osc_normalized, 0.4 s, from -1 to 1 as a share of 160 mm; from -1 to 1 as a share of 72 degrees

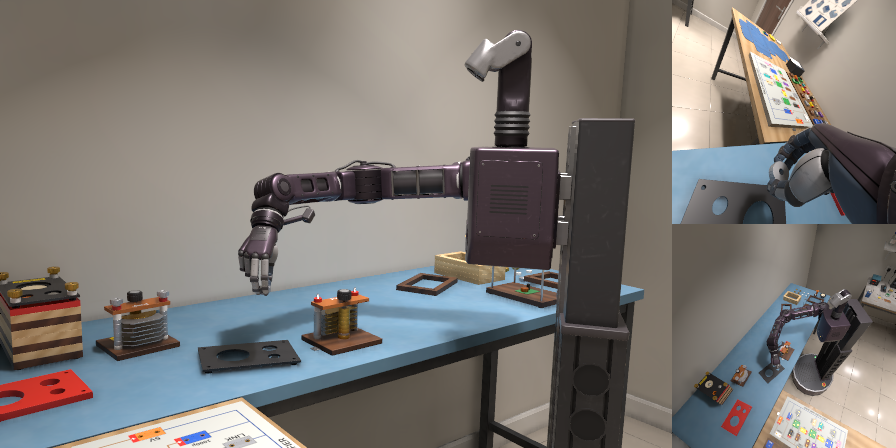R 487 180 158, 0 0 -100, -11 99 0, 17, tips 13 25 104, 21 55 105, 5 55 105, -8 34 50, -17 31 48. Base. Camera 6 1229 455, 30 -94 -15, -95 -31 1

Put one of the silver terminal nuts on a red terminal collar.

[-0.003, -0.003, 0.002, 0.000, 0.000, 0.000, 0.94, 0.000, 0.000, 0.000, 0.000, 0.000, 0.000, 0.000, 0.000, 0.000, 0.000, 0.000, 0.000, 0.000, 0.000, 0.000, -0.302, -0.499, -0.052]
